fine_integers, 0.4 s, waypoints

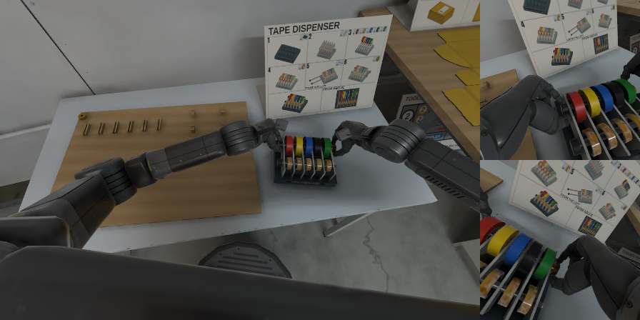R 480 -240 66, 2 13 -99, 100 4 2, 17, tips 15 24 124, 15 68 126, 7 44 65, -10 40 58, -21 41 52. L 473 -64 63, 1 -56 -83, -100 -5 2, 15, tips 17 -27 124, 15 -69 126, 6 -44 66, -9 -41 59, -22 -41 54. Base. Head 7 58. Camera 77 7 622, 50 7 -87, 12 -99 -1
47973,-24013,6590,-21125,-22078,-1650,1708,1481,2385,12430,1504,6802,12570,683,4384,6516,-963,3972,5810,-2147,4063,5177,47332,-6355,6297,19369,-18235,5730,1499,1686,-2657,12370,1528,-6933,12580,644,-4380,6616,-939,-4116,5906,-2161,-4054,5382,0,0,0,1251,10086

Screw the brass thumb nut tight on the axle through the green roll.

47662,-23922,6449,-22258,-23888,-6461,1830,1493,2290,12430,1503,6970,12569,584,4341,7333,-961,3968,6252,-2150,3934,5720,47482,-6561,6368,19097,-16330,-694,1913,1586,-2357,12470,1529,-7041,12580,645,-4363,7420,-1035,-4056,6315,-2166,-4053,5782,2,-3,-1,1223,10084
